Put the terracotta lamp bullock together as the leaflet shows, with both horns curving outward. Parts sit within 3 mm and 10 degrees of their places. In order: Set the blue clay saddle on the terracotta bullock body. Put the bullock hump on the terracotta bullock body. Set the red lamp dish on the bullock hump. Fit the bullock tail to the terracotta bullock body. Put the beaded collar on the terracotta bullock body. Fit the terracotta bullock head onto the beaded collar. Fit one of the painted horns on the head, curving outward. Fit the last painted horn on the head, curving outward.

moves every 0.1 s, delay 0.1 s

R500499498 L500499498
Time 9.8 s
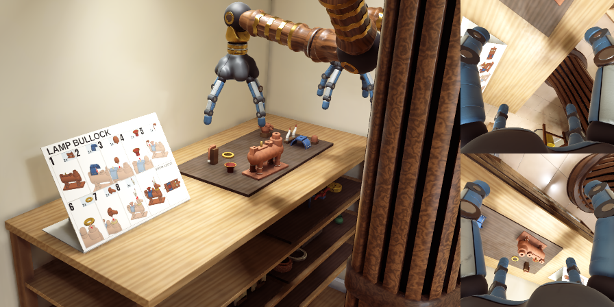C522 R598625686500600500426500433195t500390679i609500679m500609679r391500679e679567622 L505624641500600500574500567196t500610679i610500679m500390679r390500679e575561564

R499500493500501501500t500506500i494500500m500494500r506500500 L495499499502500501500
R498501485501504502500t500512500i489500500m500489500r511500500 L487499501505501502500
R496503475501507503500t500511500i489500500m500489500r511500500 L477498502508501503500
R494505466500509505500t500508500i489500500m500489500r511500500 L468496503511502504500
R490506460500512506500t500505500i489500500m500489500r511500500 L460494504515503505500
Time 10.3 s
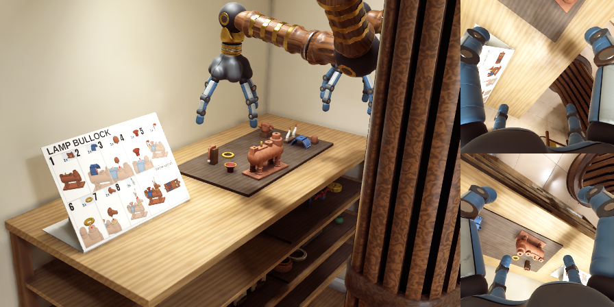C522 R596626679496600501421497439175t500403679i597500679m500597679r403500679e680570616 L497624643497600508575497566196t500610679i610500679m500390679r390500679e573562563

R486506457499514507500t500505500i489500500m500489500r511500500 L455491504517503506500
R483506457498515508500t500506500i489500500m500489500r511500500 L453488503517503506500
R481505459498515507500t500507500i489500500m500489500r511500500 L452486502517504507500
R479504462497515506500t500508500i489500500m500489500r511500500 L453483500517505507500
R477503465495515506500t500509500i489500500m500489500r511500500 L453480497517506506500
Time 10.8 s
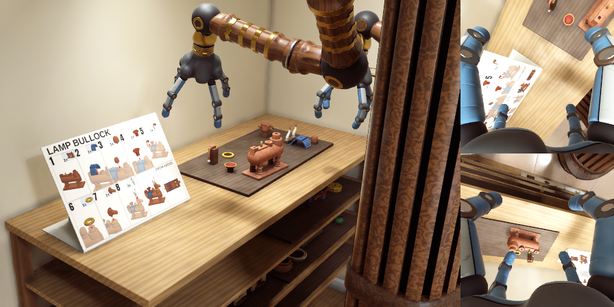C522 R586629655482598502408484465145t500414679i578500679m500578679r422500679e678580590 L470616646487591540581486557196t500610679i610500679m500390679r390500679e563571560

R476501469494515506500t500509500i489500500m500489500r511500500 L454478494517507506500
R474499471493515505500t500509500i488500500m500488500r512500500 L455476491517507506500
R470498475492515504500t500509500i488500500m500488500r512500500 L456474487517508505500
R465496480492515504500t500509500i488500500m500488500r512500500 L457473483516509505500
R459494485492514504500t500510500i488500500m500488500r512500500 L458472479515511504500e465505504
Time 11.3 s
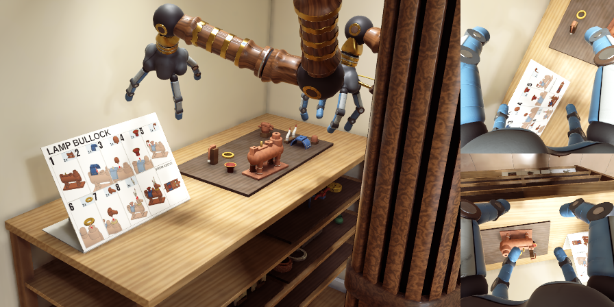C522 R572629642474596497404473493116t500427679i563500679m500563679r437500679e671586581 L448604643487575564589480541196t500610679i610500679m500390679r390500679e552575559

R455493491492513503500t500512500i494500500m500494500r506500500 L461472474514512503500e461502506
R453493496492512503500t500512500i496500500m500496500r504500500 L463473473513513502500e458495513
R454493500492512502500t500504499i498500499m500498499r502500499 L466476474511514501500e454491516
R456493503492511502500t500506498i488500497m500488497r512500497 L469476478510514500500e448489515
R458493505493511501500t500505500i499500500m500499500r501500500 L470477482508514499500e445487513
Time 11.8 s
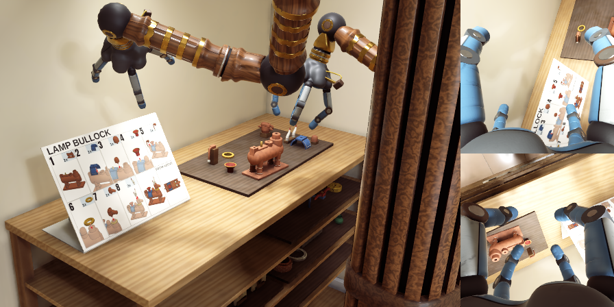C522 R547626639467594490407469521092t500442679i553500679m500553679r447500679e646596581 L428590632502559581597478514196t500610679i610500679m500390679r390500679e530575563

R461493506494510501500t500506499i493500498m500493498r507500498 L471478486507513499500
R467494506495509500500t500500501i505500501m500505501r495500501 L477481488505511499500
R475495506496508500500t500501501 L485483491504510499500e462489501
R480495506496507500500 L487483492503509500500e463500488
R481495507496508500500t500501500 L490485491502508501500e463515469
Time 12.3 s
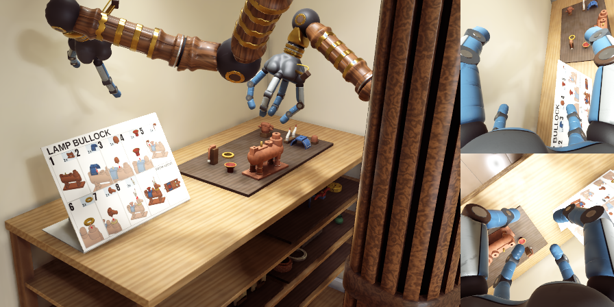C522 R528623643464592485413472540085t500447679i552500678m500552678r448500678e618600581 L416579626521550584597476490196t500610679i610500679m500390679r390500679e505568568

R482495508496509499500 L499492487499508502500e469524457
R483495509496509498500 L507497484497508503500e476524454
R484496510497509498500 L510499484496507503500e479521455
R488497511497509498500 L511502483494506504500e481517458
R492498512497509497500 L510505482493505504500e483514461
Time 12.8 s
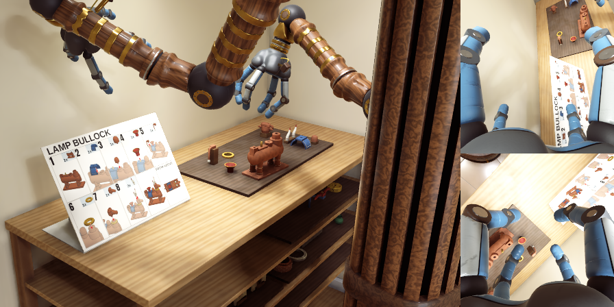C522 R518621649464592484420478556086t500447679i553500679m500553679r447500679e599599581 L417576619530557576595480477196t500610679i610500679m500390679r390500679e490579547

R494498513497510497500 L510506482493504505500e484511463
R496498513497509497500e479495506 L509506481493504505500e484508466
R498499512498508497500e489496512 L508505482493503504500e485505469
R500499512499508496500e497498515 L506505482492503504500e485503471
R500499512499508496500e500498517 L506506482492503504500e484501472
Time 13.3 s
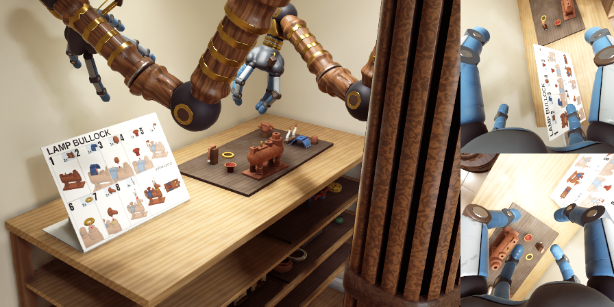C522 R515621656467593484430487570086t500447679i553500679m500553679r447500679e589597584 L421580609529571565595485474196t500610679i610500679m500390679r390500679e482585527

R501499512499508497500e501498517 L506505482493502503500e485500472
R502500512499508497500e503498517 L506504483493502503500e485499473
R503499512499507497500e504498518 L506503483493502504500e484498474
R504499513499507496500e504497518 L505503483493502504500e484496474
R505500513500507496500e504497518 L505503482493502503500e484495474
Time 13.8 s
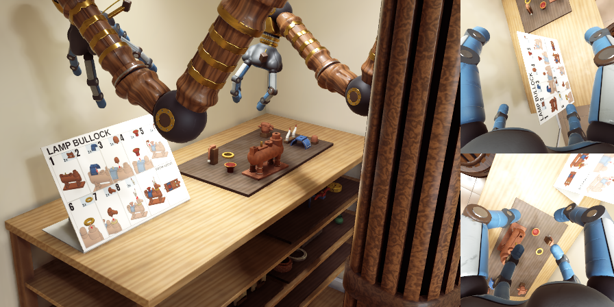C522 R516621664472595486441495580086t500447679i553500679m500553679r447500679e591595595 L423584598524582552595490472196t500610679i610500679m500390679r390500679e473586508

R506500513500507496500e506497518 L505503482492502503500e483493474
R507500513500507496500e507497518 L506503482492502504500e482492474
R508500513500507496500e507497519 L505502482493502504500e483491475
R508500514500507496500e507496520 L505501481493502503500e482490475
R510499516500508496500e509495522 L506500479491501503500e479486473
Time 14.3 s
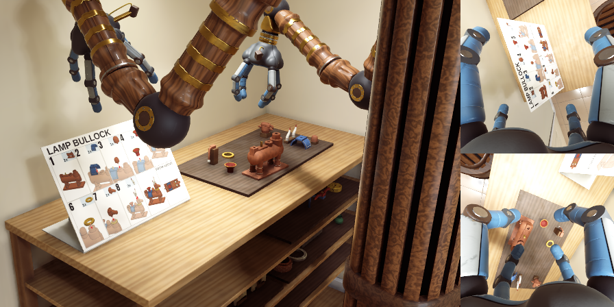C522 R519621670478597489451499587086t500447679i553500679m500553679r447500679e594594602 L425586589519589540595493471196t500610679i610500679m500390679r390500679e467583496

R511499517501508495500e510495523 L506500478490501504500e477483471
R512500518501508495500e511494524 L506500477490501505500e477481471
R515500520501509494500e513492526 L507499474489501505500e474477469
R518499523502510493500e515490529 L508497470488502505500e471470467
R520498525502511493500e516489530 L508496468487502505500e469465467
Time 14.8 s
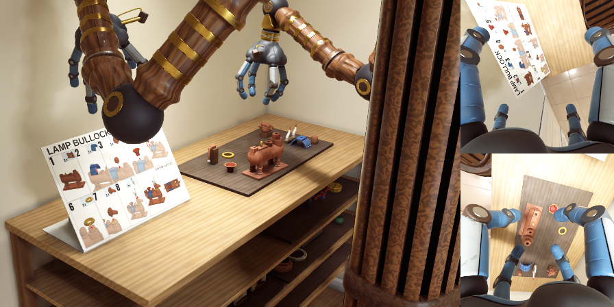C522 R525621681488599494466502594086t500447679i553500679m500553679r447500679e601592614 L427587575511597522595496470196t500610679i610500679m500390679r390500679e457575480

R522498526503511493500e516488530 L508494468487501506500e468461470
R522497524503510493500e515488527 L507493471488501506500e470461475
R518498519502508494500e511490522 L506493477490501504500e476467484
R513498513502505496500e507492515 L505494485493500502500e483476492
Re503496508 Le491487498
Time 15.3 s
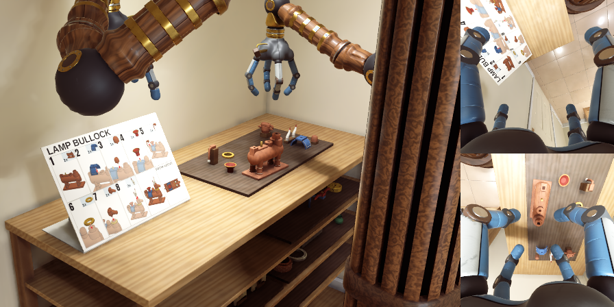C522 R536621693500600500483500599086t500447679i553500679m500553679r447500679e609586627 L430585559500600501595500469196t500610679i610500679m500390679r390500679e443557463

L501498499
R501499499
hold
hold
hold
L503498500
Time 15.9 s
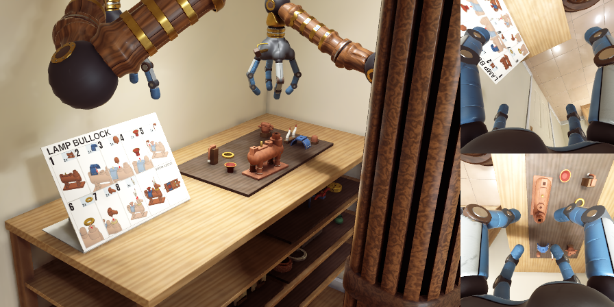C522 R537621694500600500484500599086t500447679i553500679m500553679r447500679e610586629 L430585558500600500595500469196t500610679i610500679m500390679r390500679e441554462

R502499499
hold
hold
hold
B501496500
B504487500
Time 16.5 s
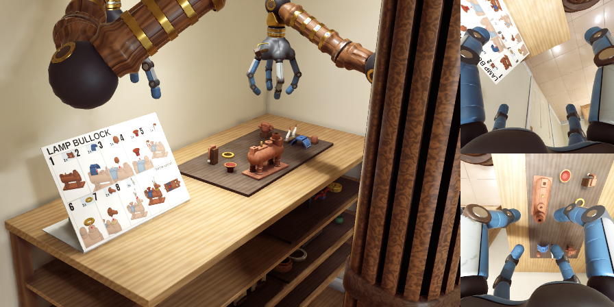C522 R537620694500600500484500599086t500447679i553500679m500553679r447500679e610586629 L431585559500600500595500469196t500610679i610500679m500390679r390500679e441554463

L503498501 B508475500
B512464500
B515455500
B518448500
B519443500
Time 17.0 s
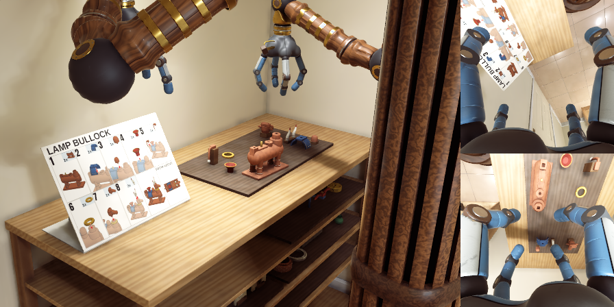C522 R546621711501600500484500599086t500447679i553500679m500553679r447500679e621585648 L440584575500600500595500469196t500610679i610500679m500390679r390500679e451554483

B520440500
B520438500
B520439500
B519442500
B518447499
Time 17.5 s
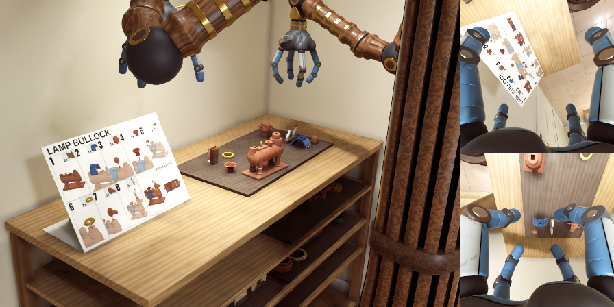C522 R563620741500600500484500599086t500447679i553500679m500553679r447500679e638586678 L457584605500600500595500470196t500610679i610500679m500390679r390500679e469554512

B515454499
B512462500
B509472500
B506483500
B502493500
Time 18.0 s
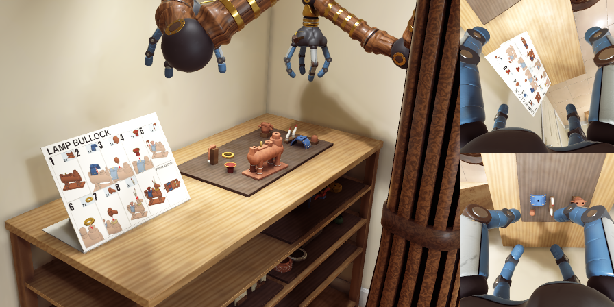C522 R575621760500600500484500599086t500447679i553500679m500553679r447500679e648586693 L468584625500600499595500469196t500610679i610500679m500390679r390500679e478554527

hold
hold
hold
hold
hold
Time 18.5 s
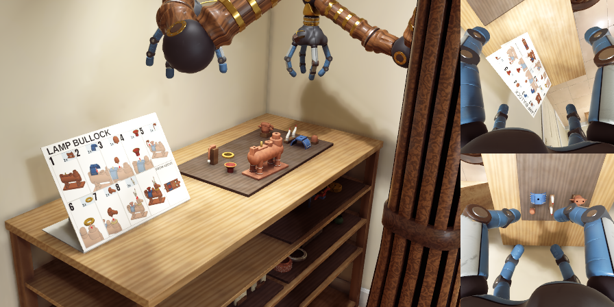C522 R575620760501600500484500599086t500447679i553500679m500553679r447500679e648586695 L468584624500600500595500469196t500610679i610500679m500390679r390500679e479554529

hold
hold
hold
hold
L501500499
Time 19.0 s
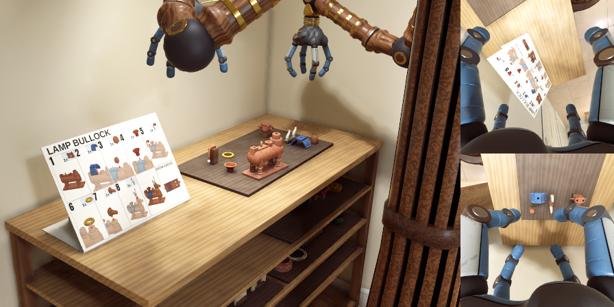C522 R575621761500600500484500599086t500447679i553500679m500553679r447500679e649586695 L469584626500600500595500469196t500610679i610500679m500390679r390500679e479554529

R501503500e499502503 L501503500e498503503
R501509500e499507503 L502508500e498508503
R502515500e499514502 L502513500e498514502
R502519500e498518502 L502518500e499519502
R501523500e499520501 L501524500e500522502
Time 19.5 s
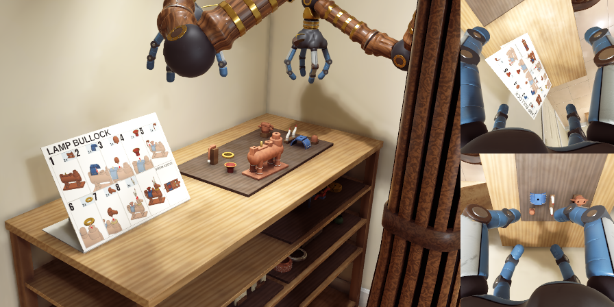C522 R575624761500600500484500599086t500447679i553500679m500553679r447500679e649589695 L469588625500600500595500469196t500610679i610500679m500390679r390500679e479557529

R501524499e499520501 L501525499e501522501
R502522499e499520501 L501521499e500521502
R502521499e499520501 L502520499e499521502
R501521499e499520502 L502521500e499521502
R501521500e499520502 L502521500e499521502
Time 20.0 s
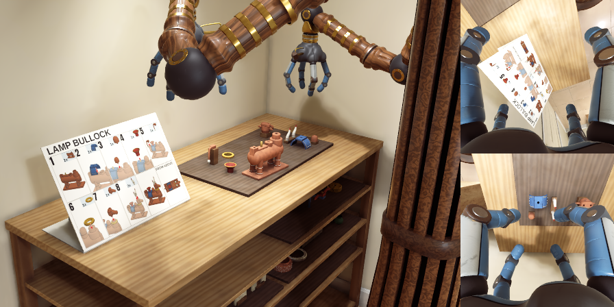C522 R575638761500600500484500599086t500447679i553500679m500553679r447500679e649603694 L469602625500600500595500469196t500610679i610500679m500390679r390500679e479572529

R501519500e499519503 L502519500e498519503
R501519500e499519503 L501518499e498519502
R502519499e499519502 L501519499e499520502
R502520499e499519502 L502520499e499520502
R501519500e499519502 L502519500e498519503
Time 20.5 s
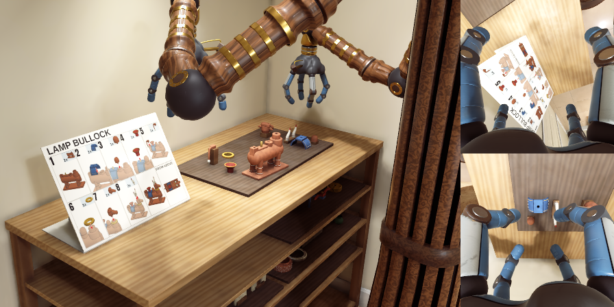C522 R575649761500600500484500599086t500447679i553500679m500553679r447500679e649612695 L469613625500600500595500469196t500610679i610500679m500390679r390500679e479581529

R501520500e498519503 L501519500e498520503
R501520500e499520502 L501520500e499521502
R501520499e499520502 L501520499e499520502
R501519499e499519502 L502519499e499520502
R502517499e499518503 L502516499e498518503
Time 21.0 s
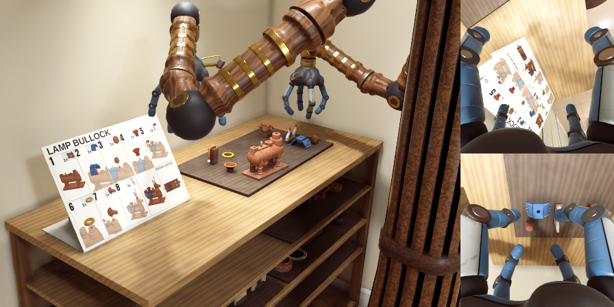C522 R575660761500600500484500599086t500447679i553500679m500553679r447500679e648624695 L469624625500600500595500469196t500610679i610500679m500390679r390500679e479592529

R502512500e499516505 L501511500e496515504
R501506500e499509504 L501505500e496508503
R501501500
hold
hold
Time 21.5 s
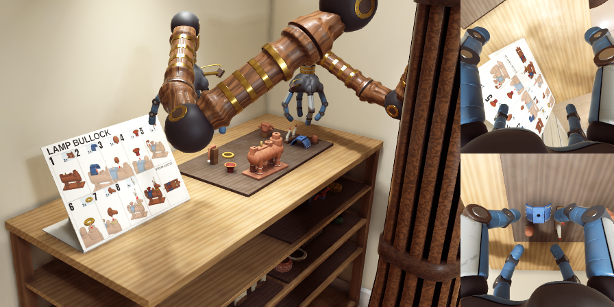C522 R575665761500600500484500599086t500447679i553500679m500553679r447500679e648631695 L469629625500600500595500469196t500610679i610500679m500390679r390500679e478599529

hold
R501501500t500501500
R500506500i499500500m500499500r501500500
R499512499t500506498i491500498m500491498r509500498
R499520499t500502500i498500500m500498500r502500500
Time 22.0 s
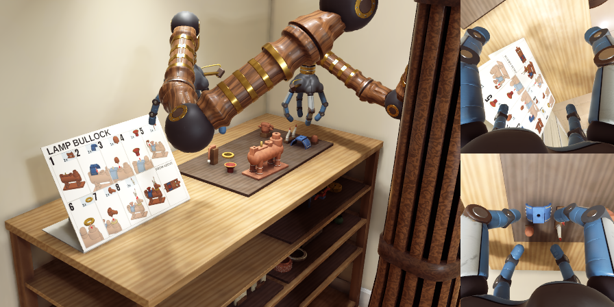C522 R575667761501600500484500599084t500448679i552500679m500552679r448500679e648631695 L469629625500600500595500469196t500610679i610500679m500390679r390500679e478599529

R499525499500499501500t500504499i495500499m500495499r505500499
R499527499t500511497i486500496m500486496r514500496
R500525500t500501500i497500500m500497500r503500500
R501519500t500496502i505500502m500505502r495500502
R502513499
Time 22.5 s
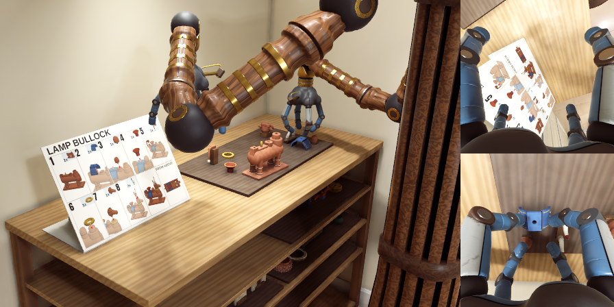C522 R574679761500600500483500599063t500458676i540500676m500540676r460500676e648633691 L469629625500600500595500469196t500610679i610500679m500390679r390500679e478599529

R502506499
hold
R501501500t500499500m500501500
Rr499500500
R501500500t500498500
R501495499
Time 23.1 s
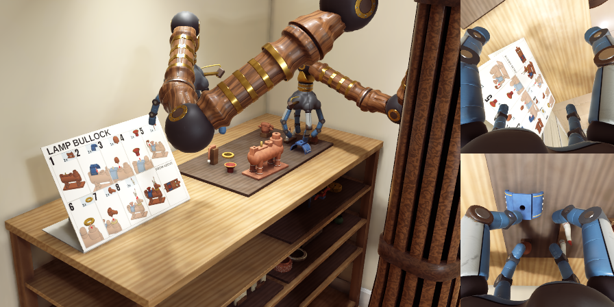C522 R574683761500600500483500599078t500451678i549500679m500549679r451500679e648633690 L469629625500600500595500469196t500610679i610500679m500390679r390500679e478599529

R501488498
R500482491500501500500
R499481484500502500500t500501500
R498488476500503500500
R498498473500504500500e500506487
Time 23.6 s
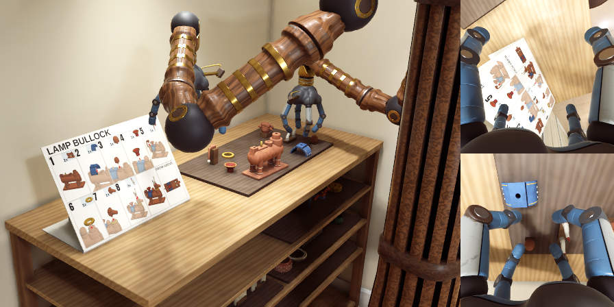C522 R573676756500600500485500599079t500451679i549500679m500549679r451500679e648634689 L469629625500600500595500469196t500610679i610500679m500390679r390500679e478599529

R498510478500503500500
R499517486500502499500
R501518493
R501513498
R501507500
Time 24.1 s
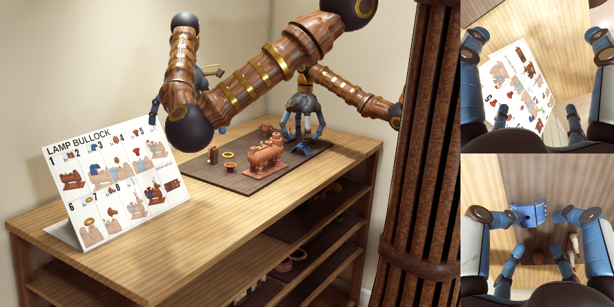C522 R572682747501600500490500599078t500451679i549500679m500549679r451500679e648638681 L469629625500600500595500469196t500610679i610500679m500390679r390500679e478599529

hold
hold
hold
R502495500t500499501
R502489499
R501483495500498501500
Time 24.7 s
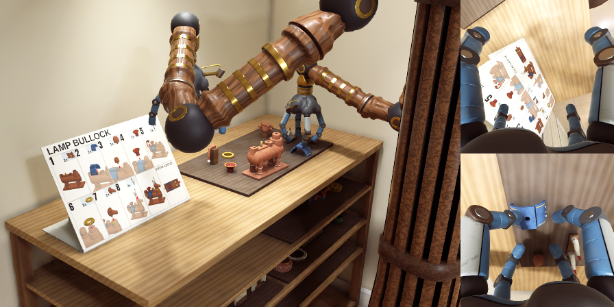C522 R572682747501600500489500599078t500451679i549500679m500549679r451500679e648638681 L469629625500600500595500469196t500610679i610500679m500390679r390500679e478599529

R500481490500497501500
R500488486500496500500
R500498483500495500500
R500510486500496500500
R501517492
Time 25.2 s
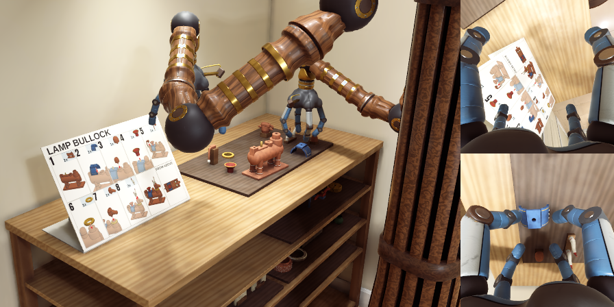C522 R572676742499600500483500599079t500450679i549500679m500549679r451500679e648639678 L469629625500600500595500469196t500610679i610500679m500390679r390500679e478599529

R501517497500499500500
R501512499
R502506499
hold
R501499500500500500500
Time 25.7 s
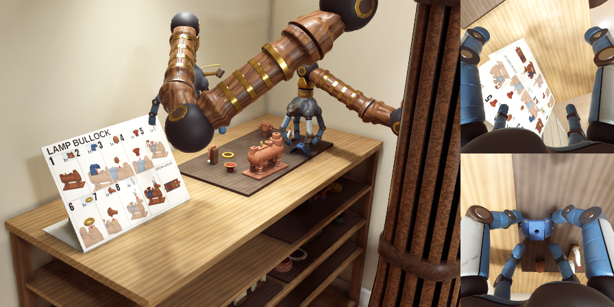C522 R571683740500600500481500598079t500450679i549500679m500549679r451500679e648640673 L469629625500600500595500469196t500610679i610500679m500390679r390500679e478599529

R501499500
hold
hold
R502500500
R502500501
hold
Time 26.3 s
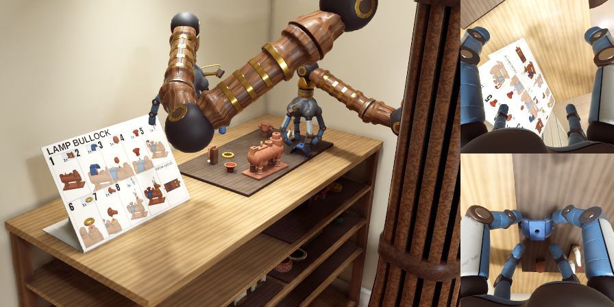C522 R572683740500600500481500598079t500450679i549500679m500549679r451500679e648640674 L469629625500600500595500469196t500610679i610500679m500390679r390500679e478599529

hold
hold
R502506499
R502511499
R501513499500499500500
R501512500
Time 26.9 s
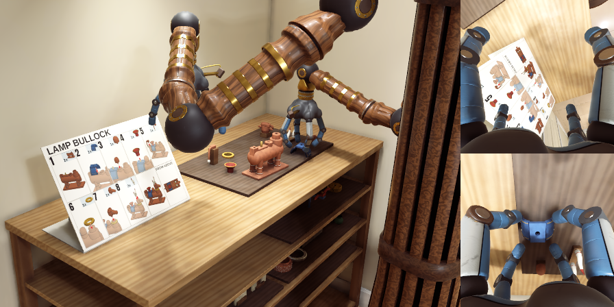C522 R572686740500600500481500598079t500450679i549500679m500549679r451500679e648640673 L469629625500600500595500469196t500610679i610500679m500390679r390500679e478599529

R501507500
hold
hold
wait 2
Li502500499r498500499
Li512500495r488500495
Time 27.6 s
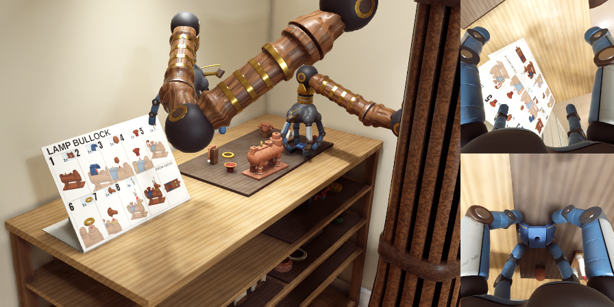C522 R572689740500600500480500598079t500450679i549500679m500549679r451500679e648641672 L469629625500600500595500469196t500610679i610500679m500390679r390500679e478599529

Li521500490r479500490
Li525500486r475500486
Li518500489r482500489
Li514500490r486500490
Li510500492r490500492
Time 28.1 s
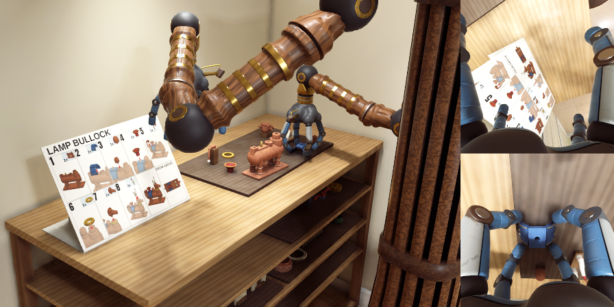C522 R572689740500600500480500598079t500450679i549500679m500549679r451500679e648641672 L469629625500600500595500469196t500610679i638500664m500390679r362500664e478599529

hold
hold
R501501500t500506500i495500500m500495500r505500500 Lt500495500m500506500
Lt500489500m500511500
Rt500506499i495500500m500495500r505500500 Lt500488500m500512500
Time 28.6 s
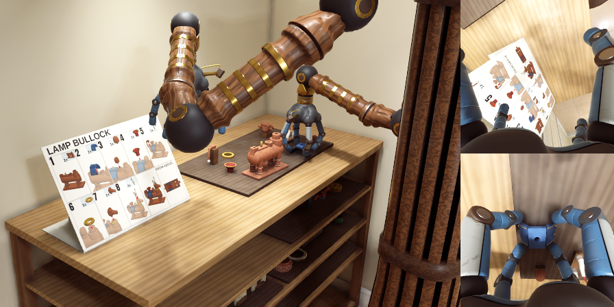C522 R571689740500600500480500598073t500454679i546500679m500547679r453500679e648641672 L469629625500600500595500469192t500606679i645500658m500394679r355500658e478599529

Rt500505500i495500500m500495500r505500500 Lt500491500m500511500
Rt500503499i498500499m500498499r502500499 Lt500494500m500511500
Rt500505498i493500497m500493497r507500497 Lt500495500m500511500
Rt500508497i488500496m500489496r512500496 Lt500495500m500511500
Rt500508497i488500496m500488496r513499496 Lt500493500m500511500
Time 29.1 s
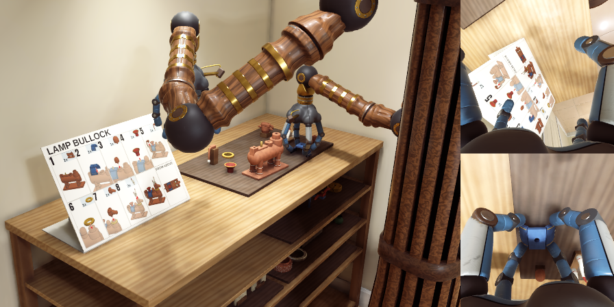C522 R571689740500600500480500598064t500459678i542500678m500542678r457501678e648641672 L469629625500600500595500469160t500592679i645500658m500413679r355500658e478599529

R502493499i488501496m501490497 Lt500492500m500511500
R501486499i491504497m503492498r511496497e502497509 Lt500492500m500511500
R499477497r511495496 Lt500492500m500505500
R497471495i491505497m504492497 Lt500492500m500505500
R495475492500501500500i491505497 Lt500492500m500504500
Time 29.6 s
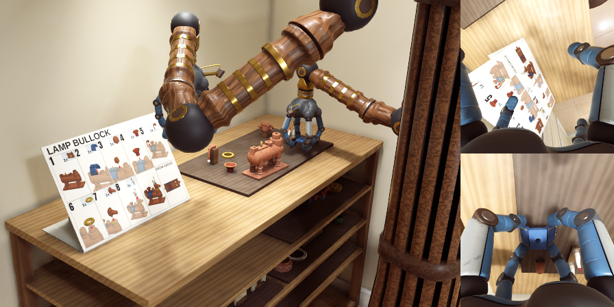C522 R571680738500600501480499598059t500461678i539498677m498539678r459502678e648640674 L469629625500600500595500469132t500578679i645500658m500427679r355500658e478598529

R493481491 Lt500492500
R491483491i491506497m505492497r511494496e502494518 Lt500502500m500504500
R491483491499501500500e512489531 Lt500498499i496500503m500509499r504500503
R492482488e517485539 Lt500500499i501500500m500501500r499500500
R485476479499502501500i491507497r511493496e514478548 Lt500494500i500500501m500503500r500500501
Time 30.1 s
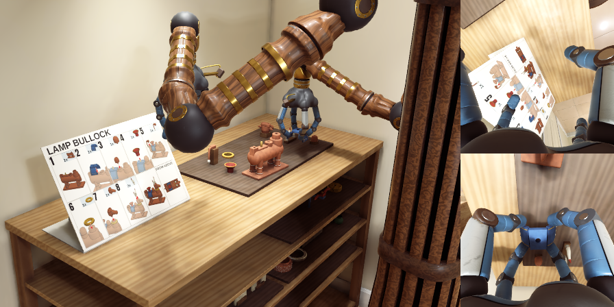C522 R566672734500600501482499598059t500461678i540498677m498539677r459502678e650637681 L468629625500600500595500469119t500573679i643500659m500435679r357500659e478599529

R476471469499503500500e505473551 Lt500497500i502500498m500495500r498500498
R471472464499503500500e492473546
R469475461499504501500e482476536 Li502500498r498500498
R467479460498504501500i491508497m506492497r511492496e474480527 Li503500497r497500497
R466482459498504501500e468481521 Li503500497r497500497
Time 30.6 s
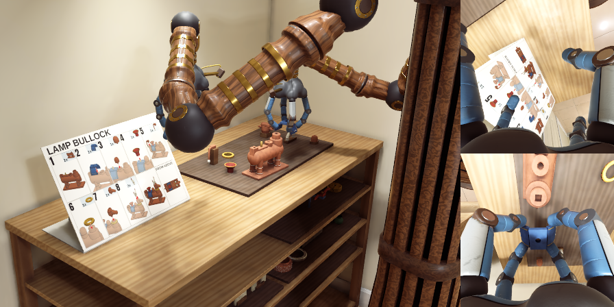C522 R551658716500600502488498599059t500461678i540498678m498539677r459501678e650625704 L469629625500600500595500469119t500569679i642500661m500431679r358500661e478599529

R465487458499504501500e466477522 Li505500496r495500496
R466493459499503501500e466473524 Li503500497r497500497
R470503463499502501500m507492497r511492496e469474521
R475511469499502501500e474478515 Li505500496r495500496
R483518479e484484510 L502499500i503500497r497500497
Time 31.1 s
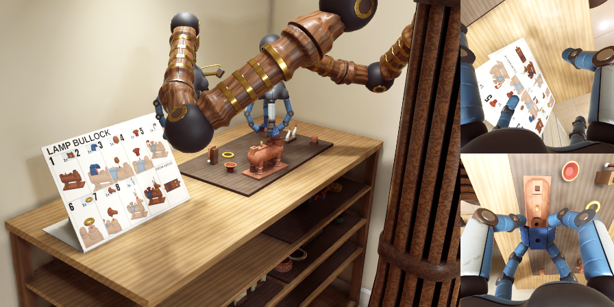C522 R533655695501600501494499600060t500460678i540499678m498540677r459501678e633613716 L468629625500600500595500469119t500569679i641500662m500431679r359500662e478599529

R491522489e493489508
R497519495i491508497m508492497e499493507 Li505500496r495500496
R500513498e501495505 Li505500496r495500496
R501506500499501501500e501497503
hold
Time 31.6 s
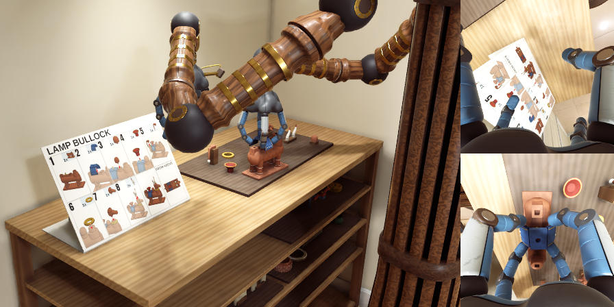C522 R529665691500600501495499600060t500460678i540499678m498540677r459501678e628607720 L469629625500600500595500469119t500569679i644500659m500431679r356500659e478599529

Li501500499r499500499
hold
R502500500
Lm500501500
R502500499 Lt500494500m500506500
R502501498500501500500 Lt500488500m500512500
